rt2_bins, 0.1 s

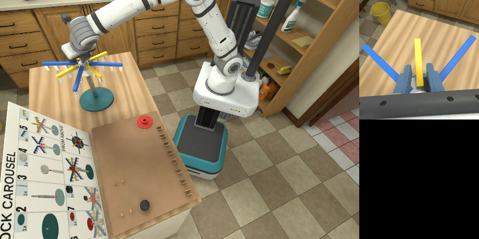R 354 -611 1101, -26 -60 -76, -92 39 0, 26. Base. Camera 892 -51 1605, -60 -10 -80, -28 96 9

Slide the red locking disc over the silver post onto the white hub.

0 128 128 133 128 128 128 195 128 128 128
